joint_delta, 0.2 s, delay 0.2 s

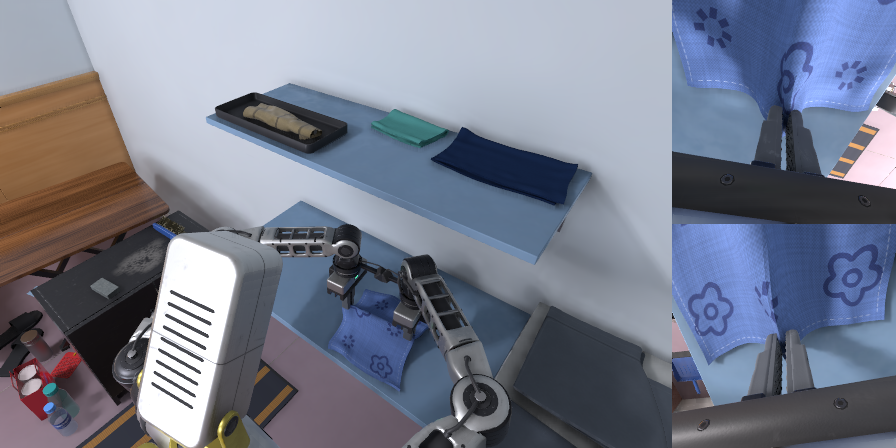R joints 103 18 -96 72 -78 92 -43, 517 -73 66, 0 0 -100, 99 12 0, 6. L joints 99 25 -89 82 97 -96 -26, 497 99 66, 0 0 -100, -99 -11 0, 6. Torso joints 185. Base. Camera -29 -334 873, 58 52 -63, 65 -76 -3

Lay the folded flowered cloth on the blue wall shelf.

R531533517576522524547501 L532519513564534478550501 T502
